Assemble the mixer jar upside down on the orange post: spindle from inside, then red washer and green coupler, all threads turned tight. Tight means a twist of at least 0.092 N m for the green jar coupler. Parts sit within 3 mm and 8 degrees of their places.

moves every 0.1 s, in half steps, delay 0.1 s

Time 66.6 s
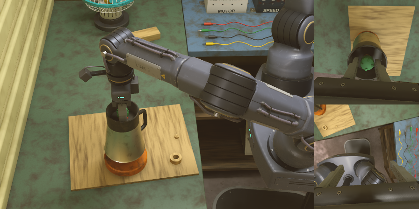C545 R559666541500600500511500599110e624633578 L479725467500600500472500596038e538653417

L502498500500388500500e506486514
L502498500500390500500
L502498500500388500500
L502498500500392500500
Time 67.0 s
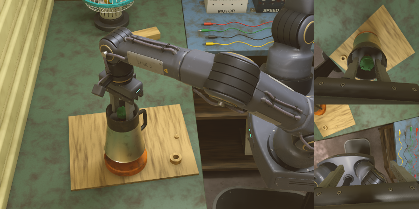C545 R559666541500600500511500599110e624633578 L479725467500600500414500552038e539651419

L502498500500388500500e506488516
L502498500500396500500
L502498500500434500500
hold
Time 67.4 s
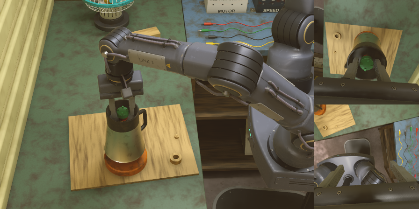C545 R559666541500600500511500599110e624633578 L479725467500600500405500469038e541647424

hold
L502500498500500500497
hold
hold
hold
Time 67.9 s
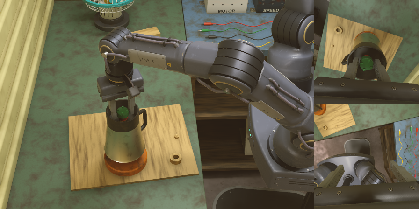C545 R559666541500600500511500599110e624633578 L479725467500600500407500464038e541647424

L502498500500500500497
hold
L502498500500500500497
hold
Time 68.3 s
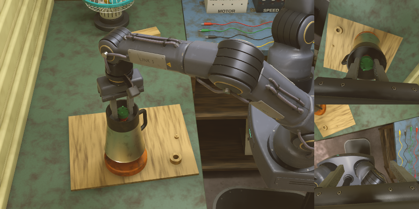C545 R559666541500600500511500599110e624633578 L479725467500600500407500464031e541647424

L502498500500508500500
L502498500500546500500
L502498500500588502500
L504498500502608502500e490518478
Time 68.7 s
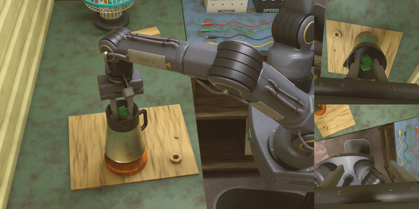C545 R559666541500600500511500599110e624633578 L479725467500600500401500487030e541647423

L504498500502612500500
L502498498500612500500
L504498498500610500500
L504498498500612500500e486520480
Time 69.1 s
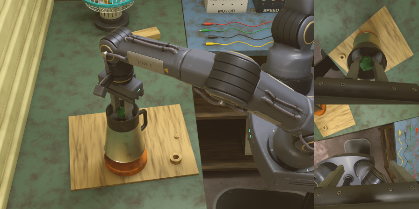C545 R559666541500600500511500599110e624633578 L479725467500600500424499565030e539651419

L504500500500612500500
L504500498500612500500
L502500498500610500500e488522486
L502500498500612500500
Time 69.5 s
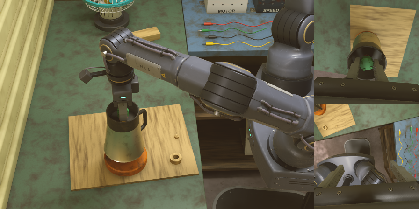C545 R560666541500600500511500599110e624633578 L479725467500600500497500600030e537654415

L502500498500610500500
L502500498500612500500e488524486
L502500498500612500500
L502500498500612500500
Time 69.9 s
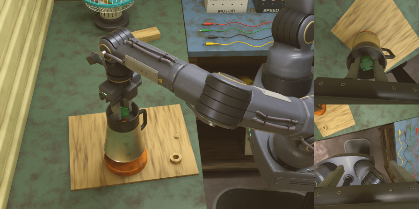C545 R559666541500600500511500599110e624633578 L479725467500600500579500561030e534660411

L502500498500610500500e490524488
L502500498500612500500
L502500498500610500500e490526488
L502500500500610500500
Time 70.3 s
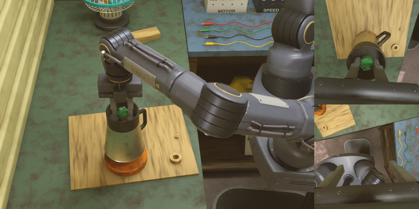C545 R560666541500600500511500599110e624633578 L479725467500600500598500482030e532665409

L502500500502610500500
L502500500502610500500e490524490
L502500498500610502500
L502500498500608502500e490524494
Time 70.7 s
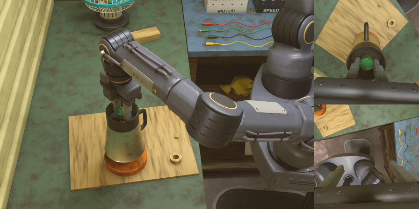C545 R559666541500600500511500599110e624633578 L479725467500600501553501415030e530670407

L502500498500610500500
L502500498500612500500
L502500498500604502500e492520496
L502500498500562502500
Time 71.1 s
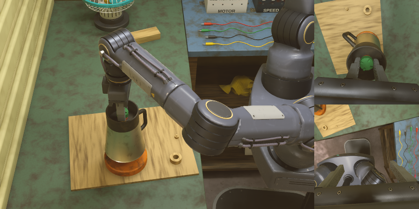C545 R559666541500600500511500599110e624633578 L479725467500600500483500401030e529673407

L502498498500522500500
hold
hold
L502500500498500500508
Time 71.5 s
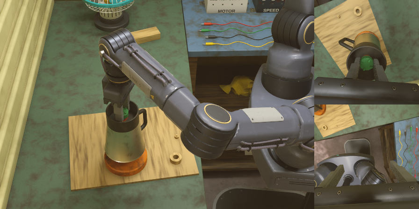C545 R559666541500600500511500599110e624633578 L479725467500600501465501406030e528675406

hold
hold
hold
L502498500502492500500
